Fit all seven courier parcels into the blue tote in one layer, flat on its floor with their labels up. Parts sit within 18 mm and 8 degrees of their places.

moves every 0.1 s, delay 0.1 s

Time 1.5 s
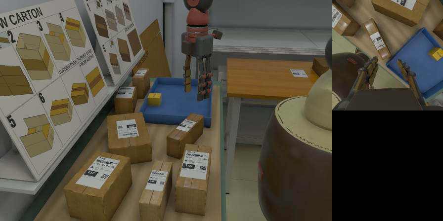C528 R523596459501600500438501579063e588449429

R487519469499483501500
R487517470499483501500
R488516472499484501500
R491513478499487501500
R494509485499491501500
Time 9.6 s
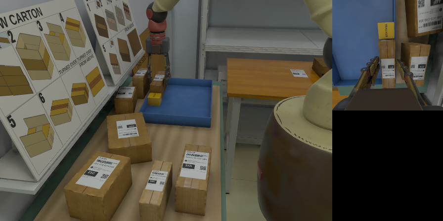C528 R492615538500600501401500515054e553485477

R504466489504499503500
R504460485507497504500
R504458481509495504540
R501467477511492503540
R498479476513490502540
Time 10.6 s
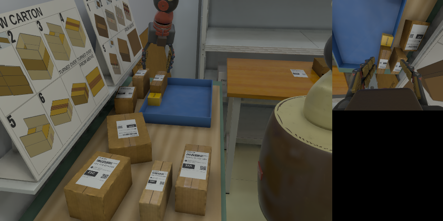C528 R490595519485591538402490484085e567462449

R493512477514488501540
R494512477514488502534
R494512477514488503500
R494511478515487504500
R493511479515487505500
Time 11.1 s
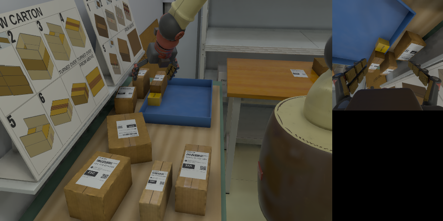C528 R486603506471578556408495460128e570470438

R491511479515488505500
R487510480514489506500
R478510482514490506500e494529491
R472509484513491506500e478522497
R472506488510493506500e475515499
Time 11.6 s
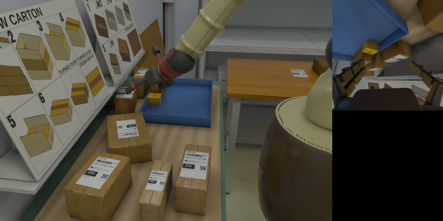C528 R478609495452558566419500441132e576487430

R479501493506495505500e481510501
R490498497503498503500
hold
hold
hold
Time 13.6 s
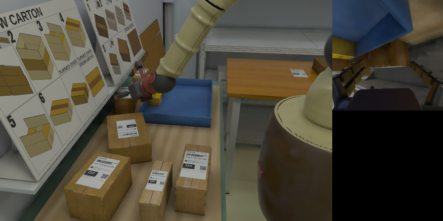C528 R460620506445549568422501437132e558502437

R503496497500500500460
R505495495
R504495495
R503495496500500500460
R503496496500500500460
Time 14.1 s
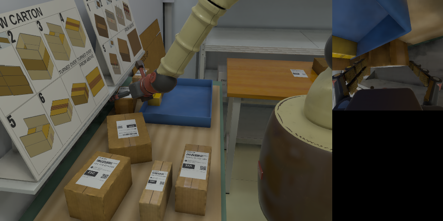C528 R461619505445549568422501437122e558501437

R504497497500500500460
R504497497500500500460
R503497499500500500460
R501498500500500500490
R500499501499500501490
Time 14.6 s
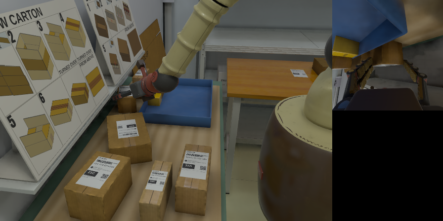C528 R462618503446549568422501437094e559500436

R500499500499499501490
R500499501499499500490
R501499501499499500469
Re493499502
R501498500500500501500
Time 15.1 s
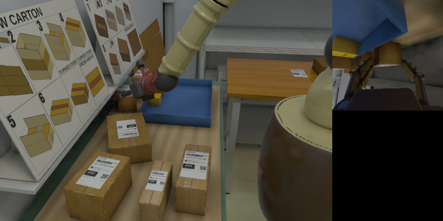C528 R462618503445550567423501437089e559500436

hold
hold
hold
R501499499499497500500
R501499497499494500500
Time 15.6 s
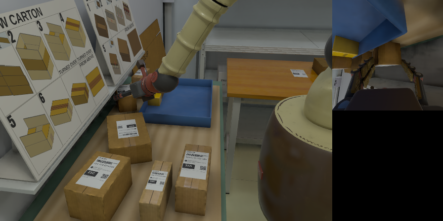C528 R462618503445549568423501437085e559499436

R500499496499492500500
R501499495499491500500
R501499495499491500500
R501499495499491500500
R501499495499491500500
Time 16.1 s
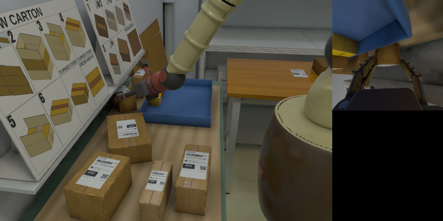C528 R462618501436550559433501426081e564499437

R502499494500492500500
R502499495500493501500
R501499496500494501500
hold
R501499499
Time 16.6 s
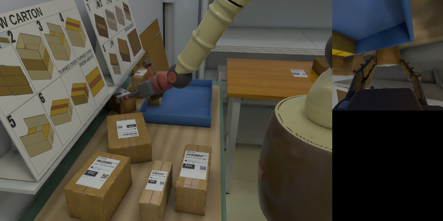C528 R462618499429549550443501418079e569500438

hold
hold
R501499499500500500514
hold
hold
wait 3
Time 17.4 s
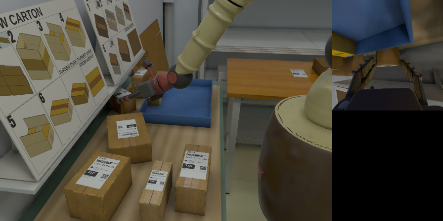C528 R462619499429549550443501418085e569500438

hold
hold
R500498500499501500500
R499499501499504500500
R498500502500507500500
R498502502500509499500
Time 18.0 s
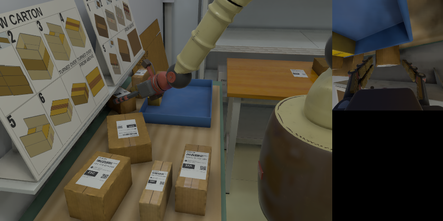C528 R462618499430550551441500419093e568500438

R497501501499510499500
R498501501499510500500
R499500502500509501465
R500500502501508500500
R499500501501506500500
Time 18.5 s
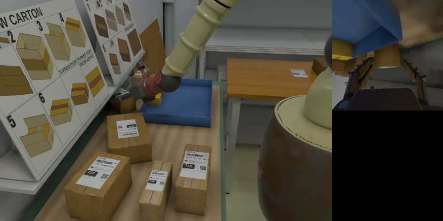C528 R460620500440551562428499431093e560500436

hold
R501498500
hold
hold
hold
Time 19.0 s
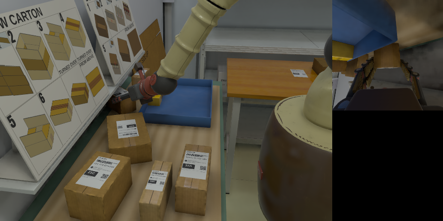C528 R460620501444550566424500435072e558501436

hold
hold
R502495499502499498500
R503489498504497495500
R507480497506496492500
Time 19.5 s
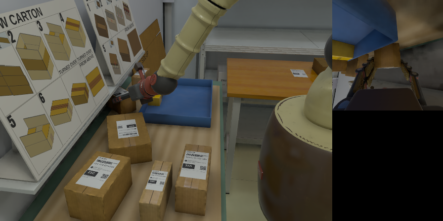C528 R460620500444550566425502434071e558500435

R511474496507495489500
R517472494505495487500
R523474492501497486500
R527478491495502487500
R528482490491507489500
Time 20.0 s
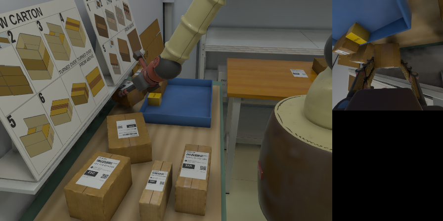C528 R467609498450557565433522429071e563486433

R523485490491512493500
R517488491493516497500
R513490491496518500500
R511491491499518501500
R511493492502518502500
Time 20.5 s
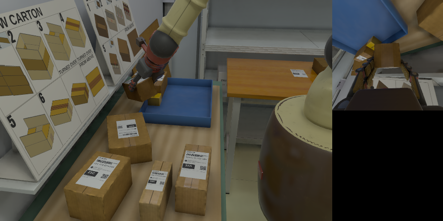C528 R478602493471570565421520443071e563472430

R510496492503518504500
R508497492504518505500
R508499493505517505500
R507500493506517506500
R507501493507516507500
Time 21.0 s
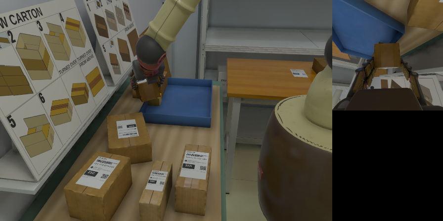C528 R483600488490565575405517473071e556474426

R507502493507516507500
R507504493507515507500
R507506494507514507500
R507508494507513507500
R505508496506509505500
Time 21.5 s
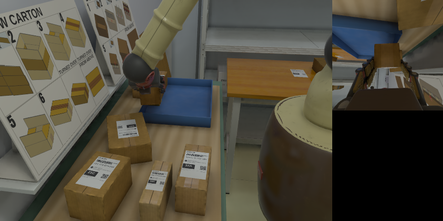C528 R486603484506555584400505504071e548483422

R503507497504506503500
hold
hold
R502498501
hold
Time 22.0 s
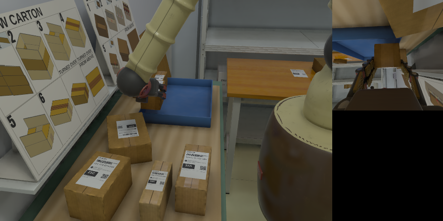C528 R487606483512550586401500514071e543488420

hold
hold
R501501501
R501504501501501500500
R501508501
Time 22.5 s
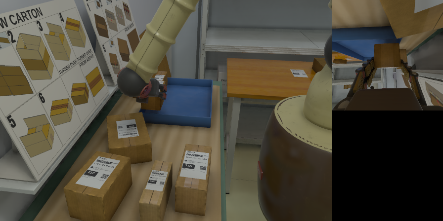C528 R487607483512550586401500514071e543488420

R500513500
R499519500
R499524500
R500518500
R500509500
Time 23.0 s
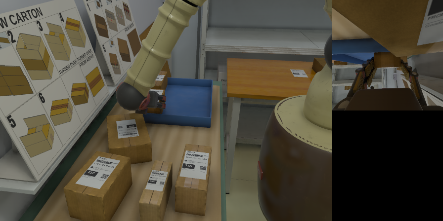C528 R487618483513549586401500515071e538496421

Re493501500
hold
hold
R501500500499500501514
R501500500499500501509
hold
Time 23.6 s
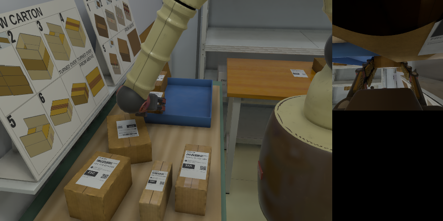C528 R486619483513550586401500515071e536497421

hold
hold
hold
hold
hold
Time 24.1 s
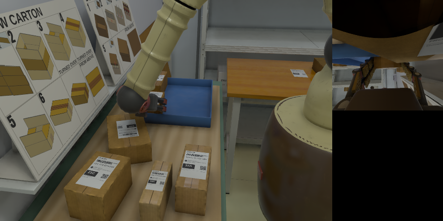C528 R486619483512550586401499515080e537497421

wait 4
R502499500
hold
hold
hold
R500493494500500500540
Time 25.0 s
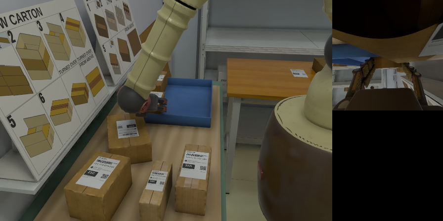C528 R487619483512550586401499515080e537497421

R499487487500500499540
R498483480499500499540
R498481477498500499540
R497477472498501499540
R495474466497500499540
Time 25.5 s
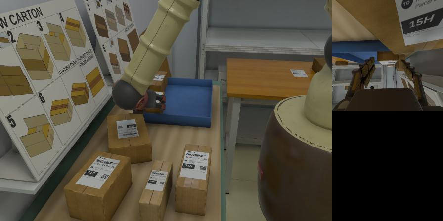C528 R485612473513551585401501514085e539492416

R494472460496499499540
R495473456494499499535
R497478456491497499500
R497486458488494499500
R497496463486492499500
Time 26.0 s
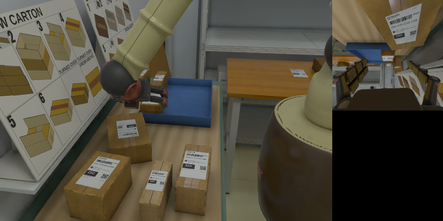C528 R482599450510560579401504510127e546481407

R497504468485490499500
R495510473484489499500
R492513475484489500500
R488517477485489501500
R484520480486489502500
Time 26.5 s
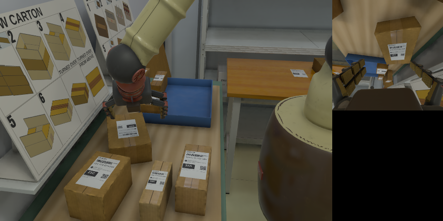C528 R479604434497579561401505489132e553474405

R486520486489492502500
R489515492493495502500
R494507497
hold
hold
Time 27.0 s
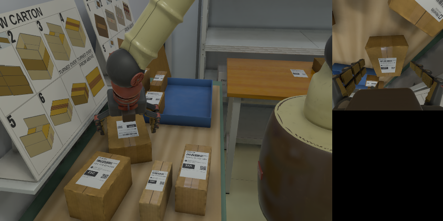C528 R473612428490586550402501479132e551475406

R502499501
hold
R501499501500499500500
R500502503
R499507506
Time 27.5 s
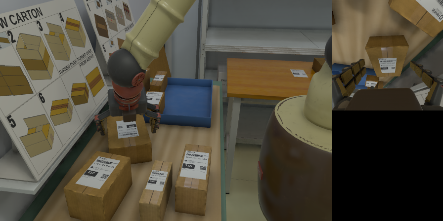C528 R473612428489586549402501478132e552475406

R499513510
R499517512
R499517511500499500476
R500513509
R500506506500500501500
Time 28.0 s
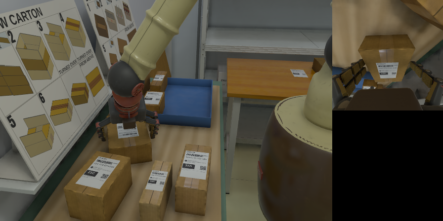C528 R472621433490586549403501477132e547480408

hold
hold
hold
hold
hold
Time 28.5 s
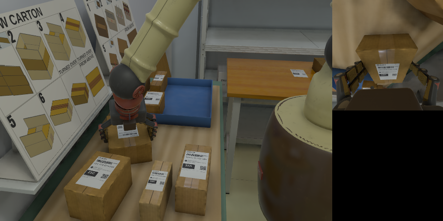C528 R472622434489586549403501478122e546481408

R506490502499503501500
R512481503498507501500
R518467507498512502500
R521456510498515502500
R520453514497517503500
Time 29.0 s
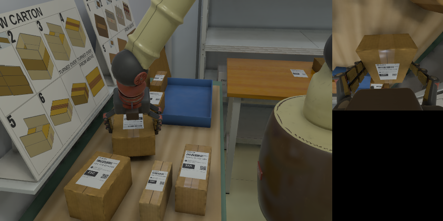C528 R477613436494588548400498491121e551476410

R519458518497519502500
R516465523497519501500
R515470527497519501500
R515476531497519502500
R516480534498519502500
